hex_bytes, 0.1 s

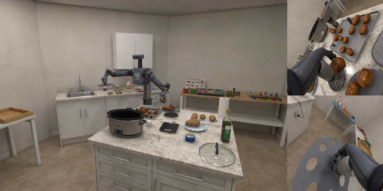R -605 412 2617, 0 100 0, -47 0 -88, 9, tips 15 30 124, 15 62 126, 7 45 63, -10 43 56, -22 42 51. L 258 560 2126, 14 97 -20, 77 2 64, 44, tips 15 -16 124, 24 -75 126, 7 -76 125, -10 -43 56, -22 -42 51. Base. Camera 715, 0 22 97, 100 0 0

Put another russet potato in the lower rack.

800800800800800800FFF8008008008008008008008008008008008008008008007909128237E280277AB20800800800800800800800800800800800800800800800800800800
